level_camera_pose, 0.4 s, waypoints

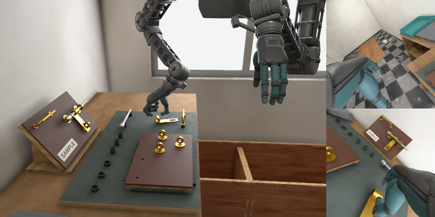R -38 494 1024, 0 100 0, -98 0 -19, 20, tips 17 22 107, 17 71 108, 6 44 74, -10 40 66. L 248 229 616, 0 100 0, 10 0 99, 96, tips 15 12 123, 21 -106 124, 4 -106 125, -13 -107 122. Camera 547, -1 41 91, 100 2 0
R490624506500600500402500481020t500500500i500500500m500500500r500500500 L562557404500600500510500599096t500500500i500500500m500500500r500500500

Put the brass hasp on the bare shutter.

R490626506500600500401500484014t500504499i500495500
